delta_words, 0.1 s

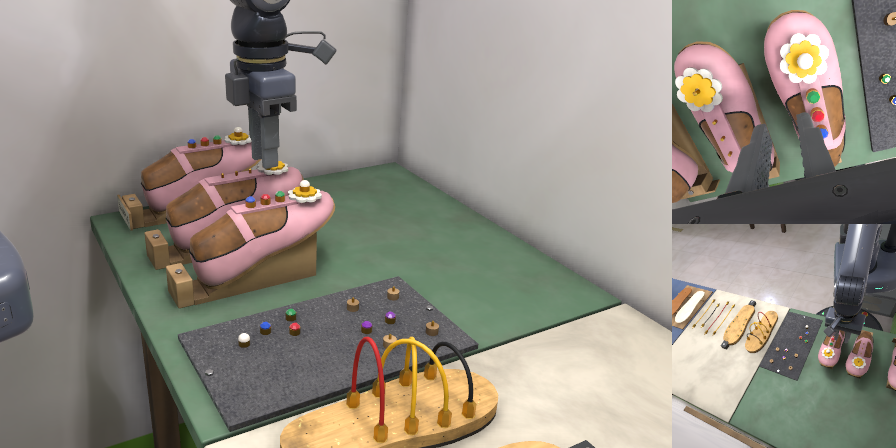R -89 335 891, 1 100 1, 48 0 -88, 25. Camera 508, 1 44 90, 100 -2 0

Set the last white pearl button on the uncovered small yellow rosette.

R left 2 down 4 near 53 tipaway 0 close 3
